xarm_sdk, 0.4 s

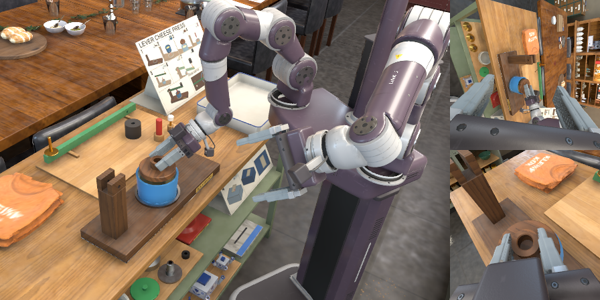R 484 -223 159, 83 -6 -55, -7 -100 0, 41. L 500 223 453, 44 -68 -59, 1 -65 76, 94. Base. Camera 914 716 947, -47 -67 -58, -85 52 9
right.set_servo_cartesian([484.4, -222.7, 159.1, 179.7, -56.5, -4.0])
right.set_gripper_position(370)
left.set_servo_cartesian([499.9, 222.6, 453.2, 127.8, -16.6, 20.7])
left.set_gripper_position(850)
base.move(0.0, 0.0, 0.0)

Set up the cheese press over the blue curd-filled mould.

right.set_servo_cartesian([485.4, -222.6, 134.9, 179.7, -56.5, -4.0])
right.set_gripper_position(280)
left.set_servo_cartesian([499.9, 222.5, 453.3, 127.8, -16.6, 20.7])
